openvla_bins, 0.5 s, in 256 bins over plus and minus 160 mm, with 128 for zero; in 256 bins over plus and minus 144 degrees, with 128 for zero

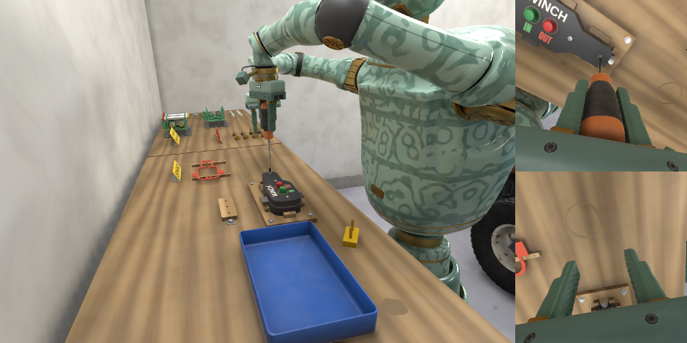R 22 -146 1021, 5 93 35, 98 -12 18, 50. L 29 -129 829, 5 94 35, -52 -28 81, 29. Base. Camera 375, -5 -93 -35

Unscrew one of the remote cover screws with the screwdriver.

128 128 128 128 128 128 115 129 126 127 130 170 144 0 128 128 128
